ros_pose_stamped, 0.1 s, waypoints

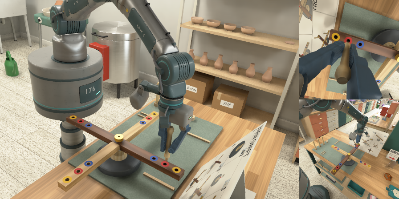R 702 -249 158, 2 0 -100, -100 0 -2, 12. Base. Camera 964 -811 654, -45 75 -48, 84 54 8
pose: {position: {x: 0.7018, y: -0.2487, z: 0.1585}, orientation: {x: -0.706, y: 0.708, z: -0.007, w: 0.009}}
gripper: {position: 0.0124}
base: {forward: 0.0000, left: 0.0000, turn_left: 0.000}

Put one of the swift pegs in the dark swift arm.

pose: {position: {x: 0.7009, y: -0.2528, z: 0.1479}, orientation: {x: -0.710, y: 0.705, z: -0.006, w: 0.009}}
gripper: {position: 0.0000}
base: {forward: -0.0003, left: -0.0005, turn_left: 0.000}
